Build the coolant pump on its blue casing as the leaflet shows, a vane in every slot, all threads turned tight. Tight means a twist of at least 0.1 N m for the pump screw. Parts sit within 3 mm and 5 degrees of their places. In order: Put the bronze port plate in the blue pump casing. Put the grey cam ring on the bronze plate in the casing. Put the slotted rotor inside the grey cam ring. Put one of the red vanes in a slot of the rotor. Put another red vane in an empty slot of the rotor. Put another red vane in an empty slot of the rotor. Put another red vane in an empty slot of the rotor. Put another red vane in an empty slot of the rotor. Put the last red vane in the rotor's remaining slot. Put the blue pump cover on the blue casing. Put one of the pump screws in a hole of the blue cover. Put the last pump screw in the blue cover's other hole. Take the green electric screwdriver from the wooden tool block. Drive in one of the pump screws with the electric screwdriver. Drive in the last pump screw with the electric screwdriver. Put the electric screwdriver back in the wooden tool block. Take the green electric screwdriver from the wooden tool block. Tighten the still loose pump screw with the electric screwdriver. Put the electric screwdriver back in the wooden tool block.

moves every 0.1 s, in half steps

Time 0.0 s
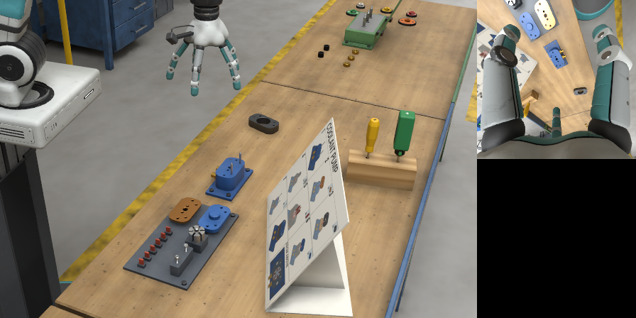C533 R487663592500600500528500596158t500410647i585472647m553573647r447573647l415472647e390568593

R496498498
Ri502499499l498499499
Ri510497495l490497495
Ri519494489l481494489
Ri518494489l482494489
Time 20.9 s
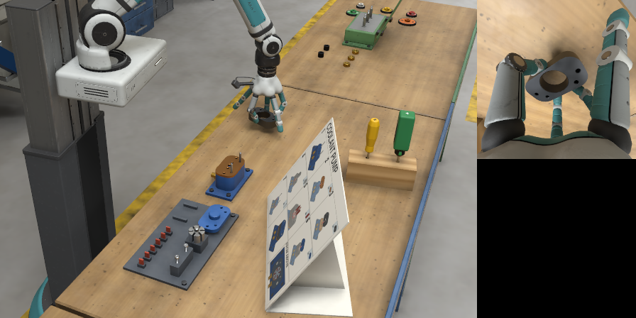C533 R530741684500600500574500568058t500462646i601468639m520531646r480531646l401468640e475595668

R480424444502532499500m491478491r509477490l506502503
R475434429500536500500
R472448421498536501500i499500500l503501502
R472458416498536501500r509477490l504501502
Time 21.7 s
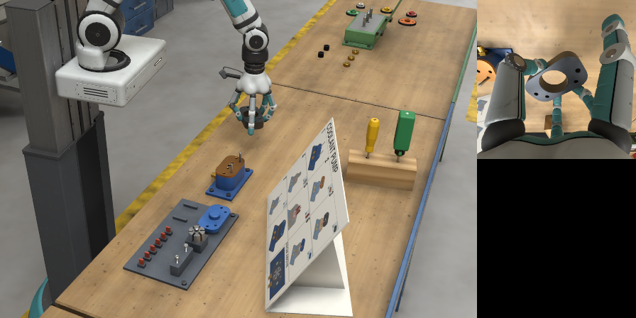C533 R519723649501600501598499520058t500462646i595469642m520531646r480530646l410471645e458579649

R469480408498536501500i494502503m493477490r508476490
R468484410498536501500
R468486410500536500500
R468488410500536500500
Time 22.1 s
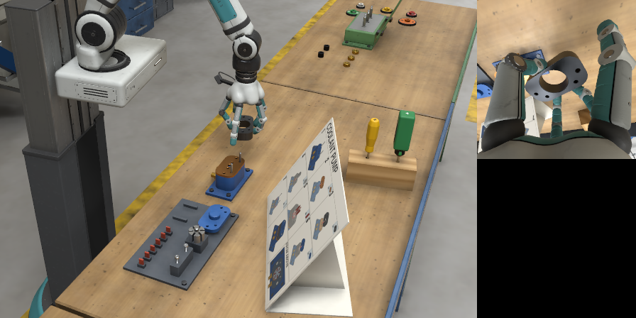C533 R512721629500600501600500492058t500462646i591471644m520531646r480530646l411471645e453576641

R469490408498536501500i498500501m494477490r507476490
R468494410498534501500
R470496413498532501500
R474498427498528501500
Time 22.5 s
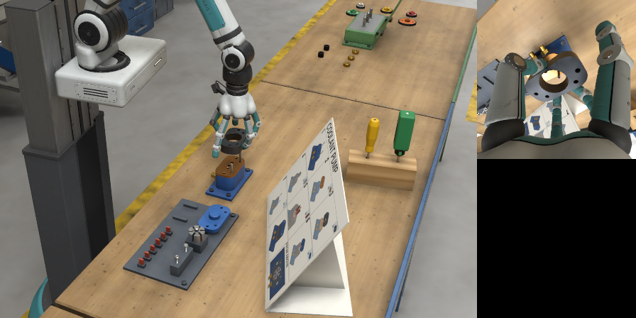C533 R506721610500600501594500467058t500462646i589471645m520530646r480530646l411471645e450576633

R480502444500522500500m495477490r506476490
R488506470500512500500
R495508489497504499500
R497504499m496477491r505476491
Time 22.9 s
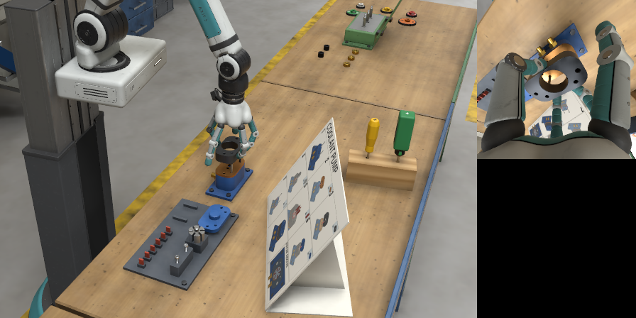C533 R504723604500600500591500459058t500462646i589471645m520530646r479530646l411471645e451577629

R497498502500500500500
R498494501
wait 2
Rm497476491r504476491
hold
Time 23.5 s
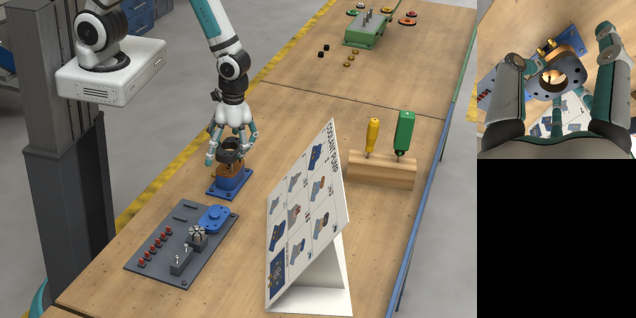C533 R504724604500600500591500459058t500461646i589471645m521530646r479530646l411471645e451577629

hold
R498496501498500501500
R498498501
R500500500
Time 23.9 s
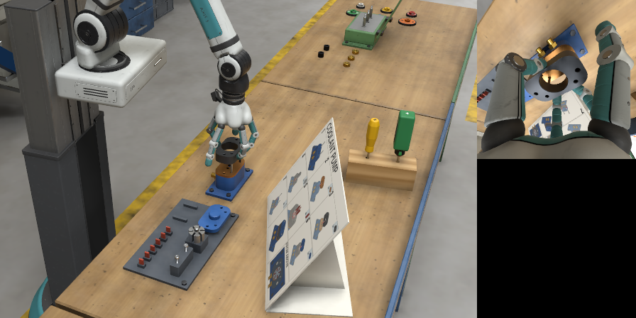C533 R504724605500600500591500459058t500461646i589471645m521530646r480530646l411471645e452577630

R499500498m498477491r502476490
R497502499
R497502499
R497504499
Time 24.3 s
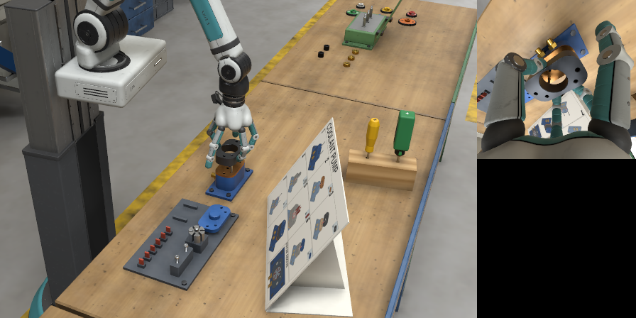C533 R504726604500600500591500459058t500461646i589471645m521530646r479529646l411471645e453578629

R497504499
R497504499
R497506499m499477491r501476491
R498506501
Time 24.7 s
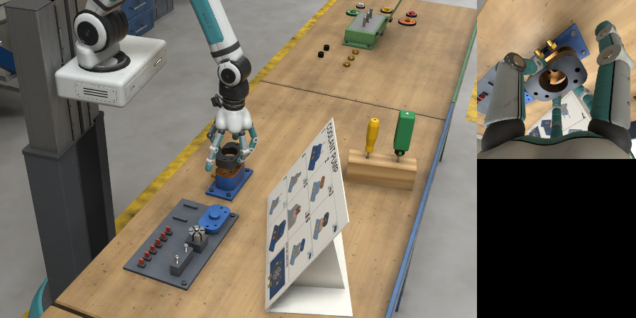C533 R504728604500600500591500459058t500461646i589471645m521529646r479529646l411471645e455579628

R498506501
R497504499
R497506499
R497506499m500477491r501476491
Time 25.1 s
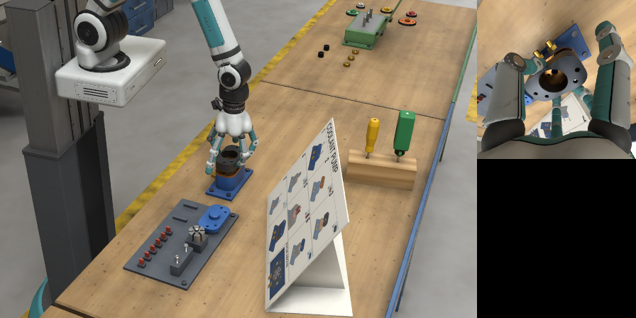C533 R504731604500600500591500459058t500461646i589471645m521529646r479529646l411471645e456580627

R497504499
R496504500
R497506502
R498504501
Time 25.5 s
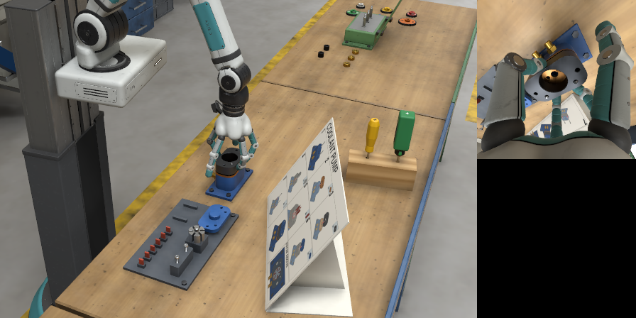C533 R504733604500600500591500459058t500461646i589471645m521529646r479529646l411471645e458582627

Rm501477492r500476492
R496496500
hold
hold
R497496499t500516495m499489497r502488497
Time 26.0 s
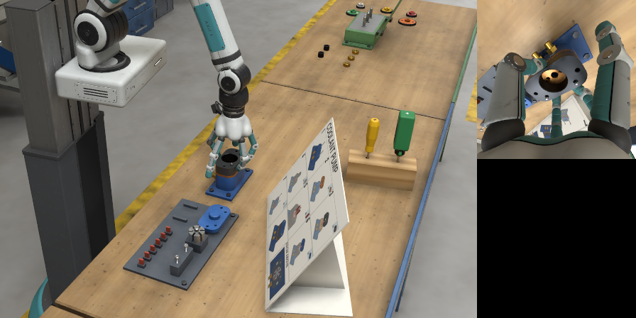C533 R504733604500600500591500459058t500461646i589471645m521529646r479529646l411471645e458582626

Rt500501500m500499500r500499500
Rt500499500m501500500r499500500
Rm501502500r499502500
Rt500497500m501502500r499502500
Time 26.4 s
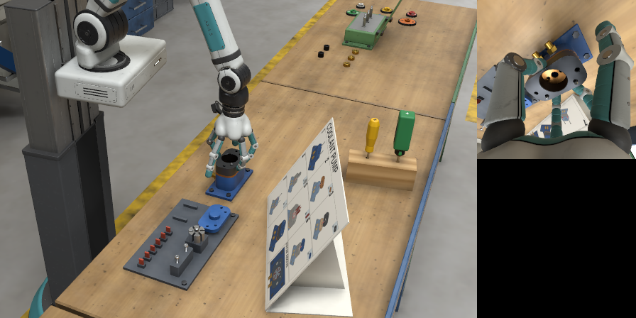C533 R504733604500600500591500459059t500460646i589471645m522530646r478530646l411471645e458582626

Rm501502500r499502500
Rt500496500m502504500r497504500
R498496501t500497500
R498486501i509497495m502503500r497504500l491497495
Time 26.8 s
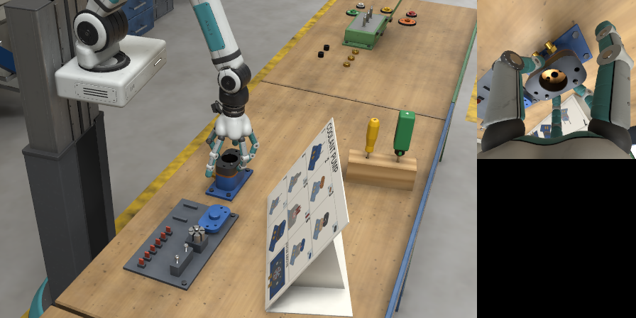C533 R504733605500600500591500459068t500456647i589471645m524534646r476534646l411471645e458582626

R497478499i513496492m502502500l487496492
R497476499i513496492m502502501l485495491
R497480499i513496491l486495490
R497488499i510497493l489496491
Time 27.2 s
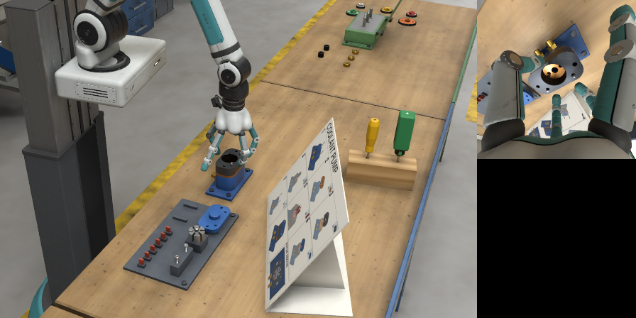C533 R504728604500600500591500459072t500456647i605466635m526536647r474536646l392465634e455580628

R497496499i508498494l495498495
Ri506498495l496499496
R497498499l497499498
R496496498500498500500t500502500m499498500r501499500l495499495
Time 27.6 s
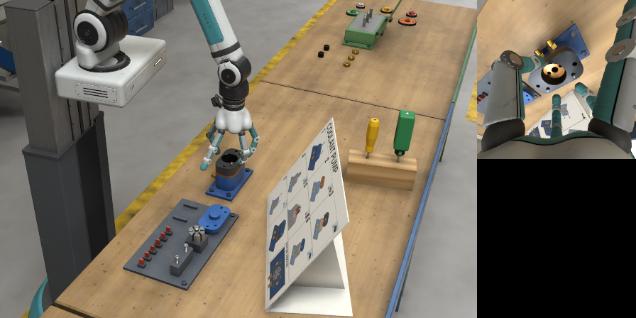C533 R504728604500600500591500459072t500456647i613463629m526536647r474536646l391464632e455579628

R494486487500490500500t500505500m497495500r503496500
R490476473500480500500t500508500m495493500r505493500l497499497
R485476457500470500500t500505500m497496500r504495500
R482480448500466500500t500505500m497495500r503496500
